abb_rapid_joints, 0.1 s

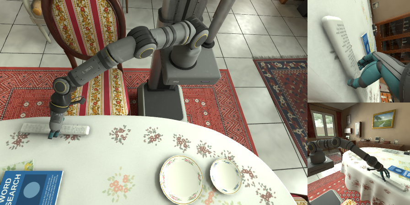R joints 61 72 -13 46 -111 -34 64, 394 -585 18, 3 -47 -88, 100 -5 6, 39, tips 13 10 105, 18 61 106, 4 61 106. Torso joints 489. Camera 613 -263 703, -44 13 -89, 7 99 11
MoveAbsJ [60.5,72.0,-13.2,46.4,-110.8,-34.2,63.6], vmax, fine, tool0;
g_MoveTo 39.0;
Set_thumb [12.9,9.6,104.6];
Set_index [17.6,60.9,105.6];
Set_middle [3.5,61.5,105.8];
Set_torso [489.3];

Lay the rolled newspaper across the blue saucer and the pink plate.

MoveAbsJ [59.9,69.2,-13.8,48.8,-111.1,-34.7,64.2], vmax, fine, tool0;
g_MoveTo 22.6;
Set_thumb [12.9,18.5,103.6];
Set_index [17.7,56.4,104.1];
Set_middle [3.5,58.0,104.3];
